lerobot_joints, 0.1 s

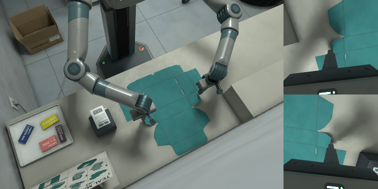R joints 71 29 -79 75 75 -85 44, 707 -191 902, 0 5 -100, 0 -100 -5, 0. L joints 72 29 -82 75 77 -83 45, 705 191 902, 0 -5 -100, 0 -100 5, 0. Torso joints 801. Base. Camera 971 -382 2084, -31 19 -93, 42 91 5
{"right_j1.pos": 70.6, "right_j2.pos": 28.9, "right_j3.pos": -79.0, "right_j4.pos": 74.8, "right_j5.pos": 75.2, "right_j6.pos": -84.6, "right_j7.pos": 44.3, "right_grip.pos": 0, "left_j1.pos": 72.3, "left_j2.pos": 29.2, "left_j3.pos": -82.3, "left_j4.pos": 75.1, "left_j5.pos": 77.4, "left_j6.pos": -82.7, "left_j7.pos": 45.3, "left_grip.pos": 0, "t1.pos": 800.9, "forward.pos": 0.0, "left.pos": 0.0, "turn_left.pos": 0.0}

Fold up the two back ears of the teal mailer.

{"right_j1.pos": 66.7, "right_j2.pos": 32.2, "right_j3.pos": -75.5, "right_j4.pos": 73.2, "right_j5.pos": 79.0, "right_j6.pos": -78.9, "right_j7.pos": 37.9, "right_grip.pos": 0, "left_j1.pos": 68.4, "left_j2.pos": 32.7, "left_j3.pos": -78.8, "left_j4.pos": 73.5, "left_j5.pos": 81.3, "left_j6.pos": -77.1, "left_j7.pos": 38.8, "left_grip.pos": 0, "t1.pos": 800.9, "forward.pos": 0.3, "left.pos": 0.2, "turn_left.pos": 0.0}
